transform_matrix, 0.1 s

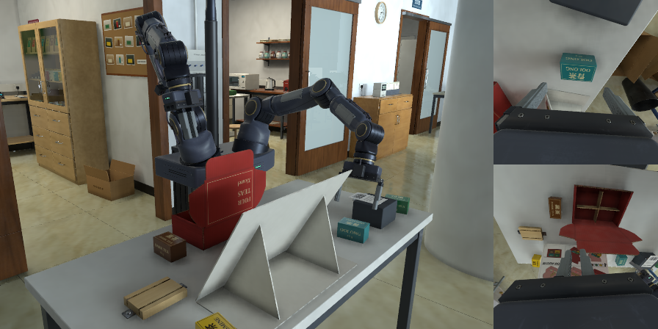R 337 -409 343, 25 5 -97, -17 98 0, 16. L 658 -16 119, 6 -37 -93, 99 15 0, 110. Base. Camera 1168 -1071 538, -66 71 -26, 73 68 1
right matrix: -0.952 -0.173 0.252 0.337 -0.166 0.985 0.049 -0.409 -0.257 0.005 -0.966 0.343; gripper: 0.016
left matrix: -0.144 0.988 0.058 0.658 0.916 0.155 -0.369 -0.016 -0.374 0.000 -0.927 0.119; gripper: 0.110
base: 0.000 0.000 0.000

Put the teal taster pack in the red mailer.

left matrix: -0.144 0.988 0.057 0.658 0.916 0.154 -0.370 -0.016 -0.374 -0.001 -0.927 0.113
